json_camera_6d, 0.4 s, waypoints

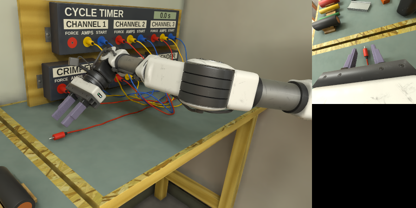R -254 39 692, -59 75 -30, -72 -32 61, 42. Base. Camera 378, 9 -92 -38
{"arm": {"position": [-0.254, 0.039, 0.692], "rotation": [-0.366, -0.576, -0.731, -0.723, -0.319, 0.613], "gripper": 0.042}, "base": [0.000, 0.000, 0.000]}

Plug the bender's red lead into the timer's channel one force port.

{"arm": {"position": [-0.256, 0.047, 0.695], "rotation": [-0.364, -0.576, -0.732, -0.726, -0.318, 0.610], "gripper": 0.042}, "base": [0.000, 0.000, 0.000]}
